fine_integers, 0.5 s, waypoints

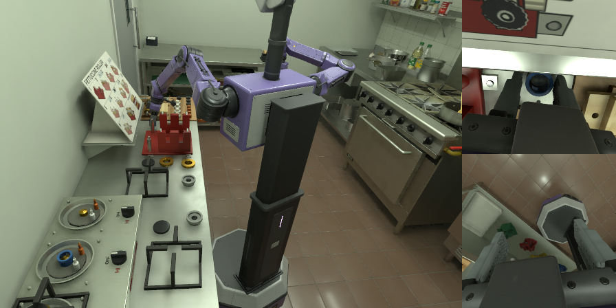R 386 -350 247, 0 0 -100, -87 -50 0, 94. L 625 276 21, 11 18 -98, 87 -50 0, 44. Base. Camera -744 740 771, 67 -50 -55, -55 -83 9
38592,-35026,24664,-27154,15693,-9,9400,62540,27589,2115,-26229,-15114,-2763,4439,0,0,0

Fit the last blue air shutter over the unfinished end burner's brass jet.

38611,-35010,24662,-27157,15694,-8,9400,62506,27601,5510,-26289,-15035,-2672,2401,-1,0,-8
